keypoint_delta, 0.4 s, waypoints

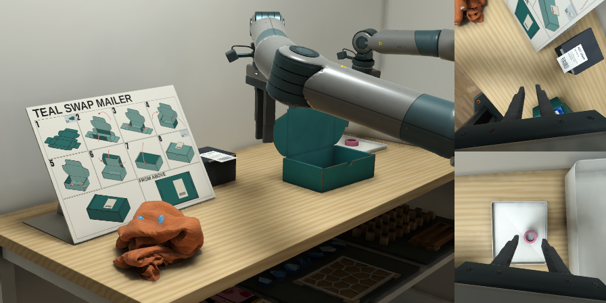R 407 471 2176, -8 99 11, 82 0 57, 62. L 93 393 1636, 0 100 0, -38 0 93, 30. Base. Camera 554, 0 26 97, 100 -1 0

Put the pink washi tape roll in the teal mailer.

R500559500 L500500500500500500500500500 B500500500
